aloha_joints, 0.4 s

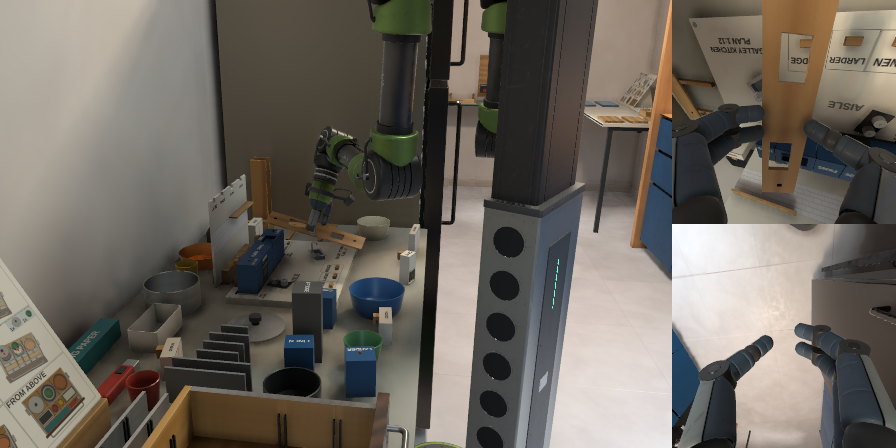R joints 67 2 97 -40 -93 -100, 172 -619 150, 0 0 -100, 88 48 0, 23, tips 0 -21 146, 12 20 147, -12 20 147. L joints -32 -2 98 -25 -110 -35, 436 59 124, 30 -14 -94, -38 89 -25, 38, tips 0 28 129, 12 -27 131, -12 -27 131. Torso joints 838. Base. Camera -543 1169 640, 60 -73 -32, -77 -63 0
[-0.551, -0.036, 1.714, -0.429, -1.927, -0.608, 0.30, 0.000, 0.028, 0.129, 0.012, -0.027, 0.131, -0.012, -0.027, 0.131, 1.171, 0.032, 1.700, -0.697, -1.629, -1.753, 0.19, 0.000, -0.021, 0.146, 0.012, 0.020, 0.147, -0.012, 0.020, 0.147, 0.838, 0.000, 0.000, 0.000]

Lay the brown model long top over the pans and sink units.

[-0.483, 0.075, 1.603, -0.671, -1.883, -1.252, 0.19, 0.000, 0.025, 0.128, 0.012, -0.024, 0.130, -0.012, -0.025, 0.130, 1.171, 0.031, 1.701, -0.697, -1.629, -1.754, 0.19, 0.000, -0.021, 0.146, 0.012, 0.020, 0.147, -0.012, 0.020, 0.147, 0.838, 0.000, 0.000, 0.000]
